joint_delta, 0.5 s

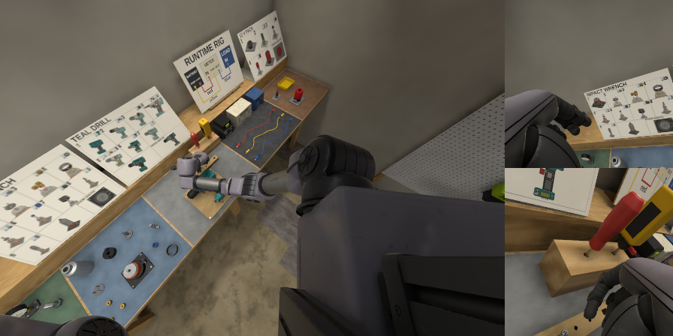R joints 20 10 60 -28 -77 89, 504 -468 903, 0 0 -100, 6 -100 0, 8, tips 15 30 108, 22 63 110, 5 44 74, -11 40 66, -27 37 59. L joints 83 -23 67 162 115 -170, 621 -50 1498, 0 0 -100, -100 0 0, 96, tips 15 12 123, 26 -105 124, 5 -106 125, -16 -106 122, -40 -102 103. Torso joints 789. Base. Head -83 62. Camera 168 -63 1723, 6 -46 -89, -99 -12 0

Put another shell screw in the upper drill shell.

R513500444492540520499t500500500i500500500m500500500r500500500l500500499 L500500499500500500500 B500500500
